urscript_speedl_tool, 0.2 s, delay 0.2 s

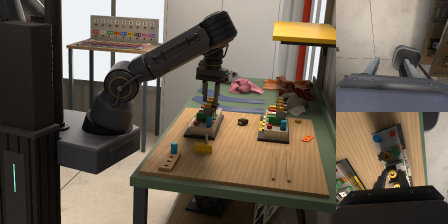R 177 433 1741, 0 100 1, -91 -1 42, 32. L -508 394 1979, -1 100 0, 96 1 -27, 70. Base. Camera 562, 1 27 96, 100 -4 0

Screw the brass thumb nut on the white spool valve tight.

speedl(in_tool([0.000, 0.000, 0.000, 0.00, 0.00, 0.00]), a=5) # right
rq_move(223) # right
speedl(in_tool([0.000, 0.000, 0.000, 0.00, 0.00, 0.00]), a=5) # left
rq_move(93) # left
set_base([0.000, 0.000, 0.00])
